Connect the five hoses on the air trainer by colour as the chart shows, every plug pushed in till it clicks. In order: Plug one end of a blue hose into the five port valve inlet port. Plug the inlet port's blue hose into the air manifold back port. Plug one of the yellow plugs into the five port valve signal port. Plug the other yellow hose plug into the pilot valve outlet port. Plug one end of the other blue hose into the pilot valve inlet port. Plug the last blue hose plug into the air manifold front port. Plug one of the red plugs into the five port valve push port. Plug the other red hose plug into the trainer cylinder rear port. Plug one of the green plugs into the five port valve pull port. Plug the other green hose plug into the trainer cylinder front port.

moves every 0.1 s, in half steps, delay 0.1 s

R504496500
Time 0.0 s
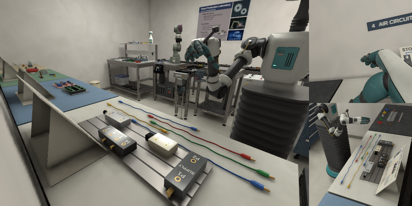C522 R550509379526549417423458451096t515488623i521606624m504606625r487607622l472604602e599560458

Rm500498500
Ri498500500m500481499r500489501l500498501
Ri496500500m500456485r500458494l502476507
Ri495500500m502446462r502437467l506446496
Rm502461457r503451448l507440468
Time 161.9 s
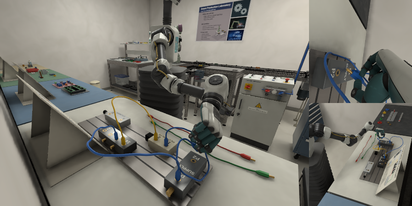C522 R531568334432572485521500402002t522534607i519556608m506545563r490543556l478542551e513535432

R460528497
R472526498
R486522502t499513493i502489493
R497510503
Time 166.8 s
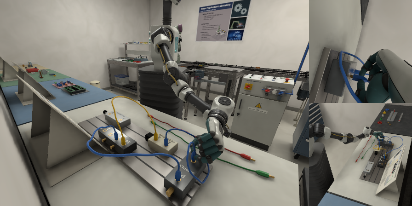C522 R532576334415548478520492402000t514536607i518558610m506545563r490543556l478542551e530538437

R504506506495500497500
R502512505491498496500
R502518505488498497500
R502522505490500498500
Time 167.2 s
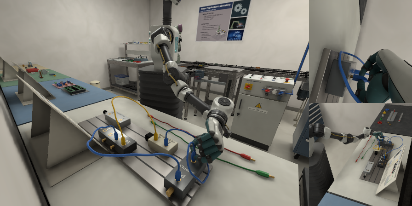C522 R532577334416548476521488403000t514536607i518558610m506545563r490543556l478542551e529539438

R503526503491500496500
R503530503493500497500
hold
hold
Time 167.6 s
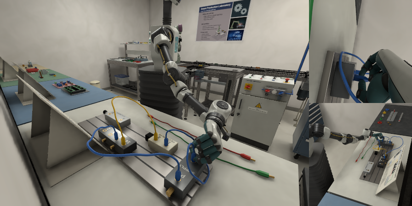C522 R532579334416547473520481404000t512537606i518558610m506545563r490543556l478542551e530539438

hold
R500510504
R502502505
R502496505
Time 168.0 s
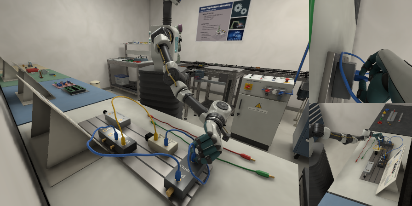C522 R532579334417548473520481404000t512537606i518559610m506545563r490543556l478542551e529540438

R501494507
R501494507
hold
hold
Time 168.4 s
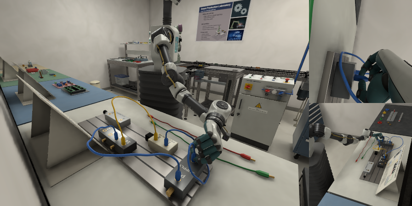C522 R532578334416548473520482404000t513537606i518558610m506545563r490543556l478542551e528541439

R502494505t508523483i506473478m500500501l501499500
Rt506512493i503486488m500499505r500500503l501498502
Rt505496499i500502496m500499509r501497505l501498506
R502494505t504491501i499508497m500501507r500498505l501498507
Rt504489502i499508498m500500506
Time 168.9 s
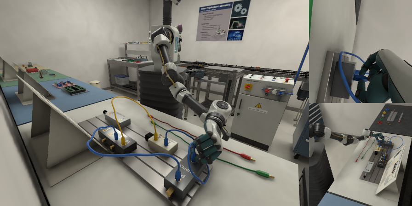C522 R532578334416548473520482404004t517533606i518562608m506544571r490540561l479539556e528541439

Rt501493501i499507500r500500502
Rt500498499i499502500r500500502l500500502
Rt500501499i500499500r500500502
R498494504r500500502
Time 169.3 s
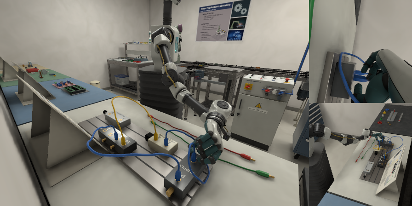C522 R533578335416548473520481404013t517527606i517567607m506544574r490540564l479539560e528541439

Rr500500502
R509480509
R525458512
R551448523503498497500
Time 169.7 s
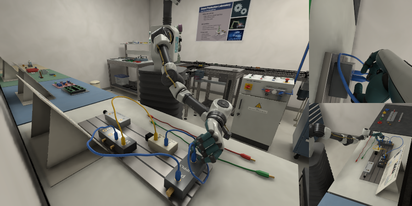C522 R535575335416548473520481404012t518528606i517566607m506544574r490540566l479539560e528541439

R576456540511492494500
R594474554519486493500
R599490561524482491500
R600498564527478490500
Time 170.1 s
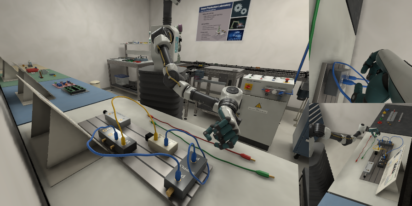C522 R552570344421555472528491404012t518528606i517566607m506544574r490540566l479539560e532543442

R599500568528476491500
R595498570527474490500
R594494572527472490500
R593492576526468492500
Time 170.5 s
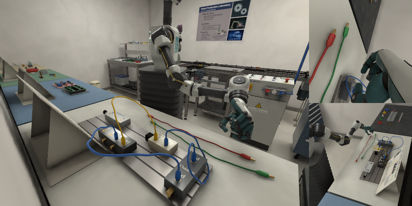C522 R573571357431565469545506411012t518528606i517566607m506544574r490540566l479539560e538546448

R587490578526468492500
R580490579525468494500
R574488578526468496500
R566490577524468500500
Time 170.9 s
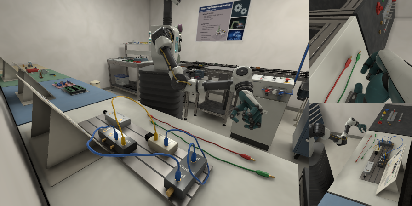C522 R590570372440573467564518425012t518528606i517566607m506544574r490540566l479539560e544548454

R561492577523466502500
R554494578524466505500
R548492577523466506500
R543492575523466506500
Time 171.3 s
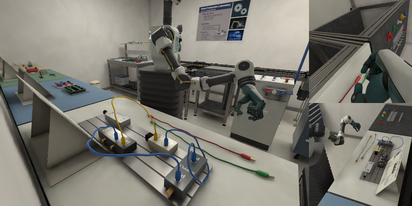C522 R602569387446577466579531446012t518528606i517566607m506544574r490540566l479539560e549549460

R535496571523466508500
R531498567521468512500
R526498567520468514500
R523498564520468514500
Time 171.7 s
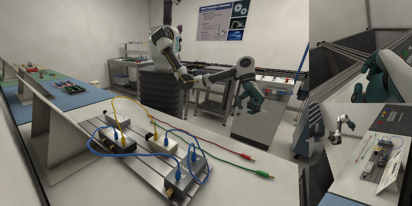C522 R609569401448578465585543471012t518528606i517566607m506544574r490540566l479539560e555549465

R520498562520468514500
R514500555520470514500
R510500544516476512500
R505500531511484509500
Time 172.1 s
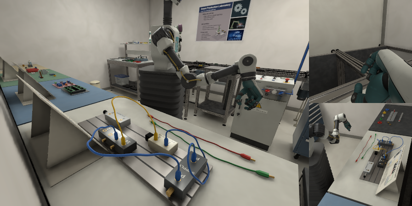C522 R612570411449578464584553495012t518528606i517566607m506544574r490540566l479539560e559548469

R501498516505492504500
hold
hold
hold
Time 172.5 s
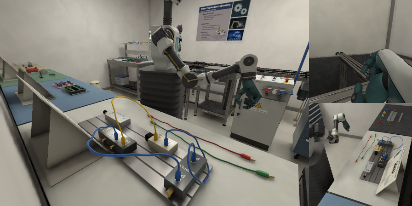C522 R613570413448578464583555499012t518528606i517566607m506544574r490540566l479539560e560548470

hold
B498500496
B494501484
B488503467
B482505451
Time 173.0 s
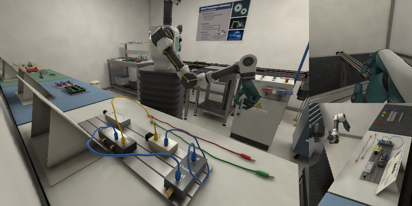C522 R608570411447578466583555497012t518528606i517566607m506544574r490540566l479539560e554548470

B477505440
B474506433
B475506434
B477506438
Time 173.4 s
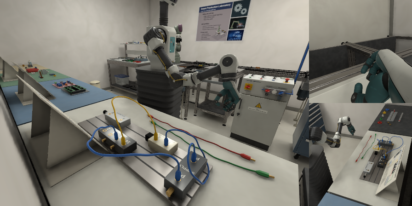C522 R573570406442578476582555482012t518528606i517566607m506544574r490540566l479539560e531548473

B481505449
B486503463
B493501480
B496500488
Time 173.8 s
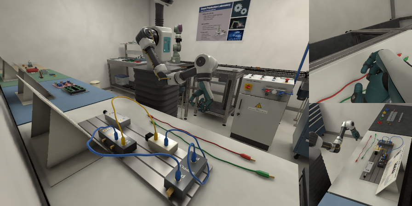C522 R549569406440578484578555471012t518528606i517566607m506544574r490540566l479539560e518548476

B493499482
B486498466
B480497450
B476497439
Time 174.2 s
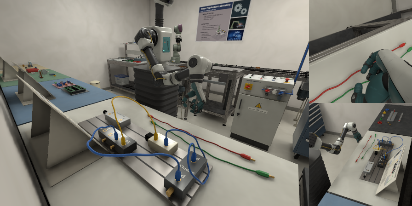C522 R535570404438578489576556465012t518528606i517566607m506544574r490540566l479539560e506548479

B473497434
B473497434
B477497440
B481498451
